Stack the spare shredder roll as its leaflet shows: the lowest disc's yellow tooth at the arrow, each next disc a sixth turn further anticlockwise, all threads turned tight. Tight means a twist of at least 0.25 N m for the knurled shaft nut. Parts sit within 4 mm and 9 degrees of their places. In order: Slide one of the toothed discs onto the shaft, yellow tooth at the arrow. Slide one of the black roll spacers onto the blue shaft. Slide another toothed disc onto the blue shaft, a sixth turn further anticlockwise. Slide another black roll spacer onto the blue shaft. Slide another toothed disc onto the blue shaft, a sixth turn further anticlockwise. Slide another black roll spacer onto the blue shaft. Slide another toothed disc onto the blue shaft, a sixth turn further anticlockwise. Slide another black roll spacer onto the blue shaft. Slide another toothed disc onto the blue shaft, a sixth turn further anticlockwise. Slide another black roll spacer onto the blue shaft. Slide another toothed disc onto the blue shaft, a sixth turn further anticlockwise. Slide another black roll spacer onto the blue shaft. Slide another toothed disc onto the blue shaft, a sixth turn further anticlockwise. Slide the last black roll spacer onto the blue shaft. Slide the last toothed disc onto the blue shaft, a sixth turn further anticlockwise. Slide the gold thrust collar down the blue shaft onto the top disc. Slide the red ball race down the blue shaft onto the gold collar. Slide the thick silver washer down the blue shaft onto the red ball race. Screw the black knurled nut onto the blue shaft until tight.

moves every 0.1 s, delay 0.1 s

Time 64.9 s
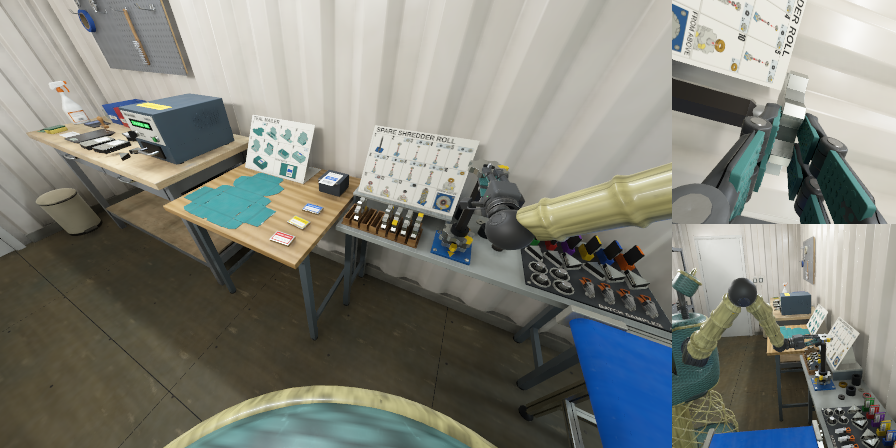C540 R613580399528497596499400497018e643491279

R502511498502495500500
R500511499
R499513499502499499500
R498516499
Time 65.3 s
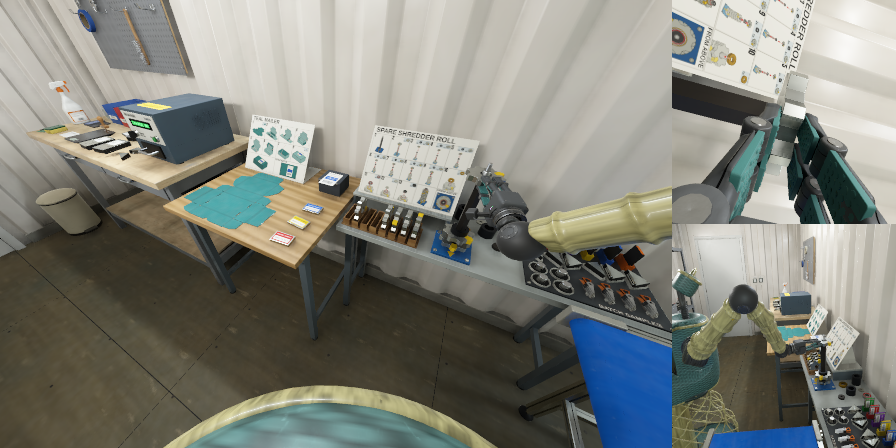C540 R614586398519497598500400496018e649497278

R500522500e503515520
R500533500
R499542500
R499550500
